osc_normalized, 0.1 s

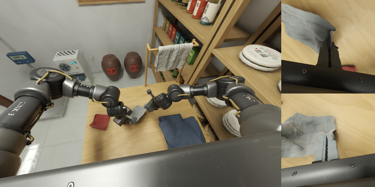R 484 -105 952, 39 37 -84, 69 -72 0, 2. L 392 40 954, 9 -17 -98, -68 71 -18, 2. Base. Head -9 54. Camera 122 -11 1624, 58 -9 -81, -15 -99 0

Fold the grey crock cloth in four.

[-0.017, 0.003, 0.058, 0.021, -0.013, -0.038, 0.93, 0.019, 0.022, 0.056, 0.003, -0.044, -0.081, 0.94, 0.000, 0.000, 0.000, 0.000, 0.000]
